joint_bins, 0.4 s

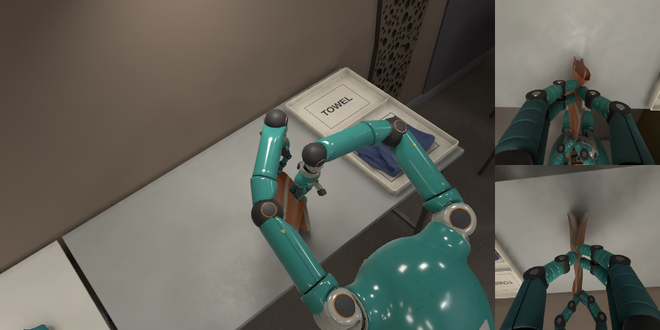R joints 137 39 -70 92 104 -99 -5, 463 39 1064, 19 1 -98, -1 100 0, 0, tips 0 -8 144, 12 8 146, -12 8 146. L joints 133 35 -73 52 -77 107 -41, 594 40 1063, -2 0 -100, 1 -100 0, 0, tips 0 8 144, 12 -7 146, -12 -6 146. Torso joints 386. Base. Camera -257 657 2367, 55 -32 -77, -57 -82 -7

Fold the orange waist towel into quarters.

129 129 129 132 129 128 131 0 128 128 128 128 128 128 128 128 128 128 131 129 136 129 128 133 0 128 128 128 128 128 128 128 128 128 128 121 128 128
